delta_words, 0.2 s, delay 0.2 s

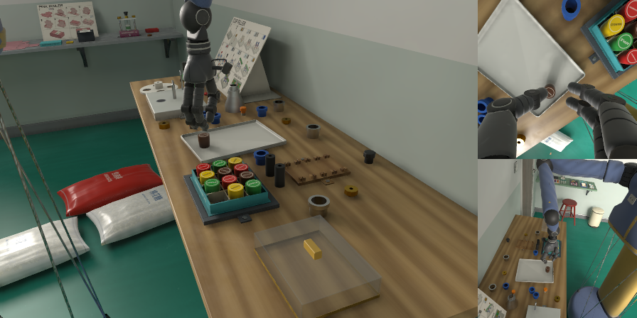R -109 363 968, 0 100 -1, -40 -1 -92, 34, tips 0 -29 177, 15 28 178, -15 27 178. Camera 460, -2 45 89, 100 4 0

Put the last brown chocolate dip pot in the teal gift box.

R left 8 down 18 away 29 tipaway 1 open 1t500499500i500500500m500500500
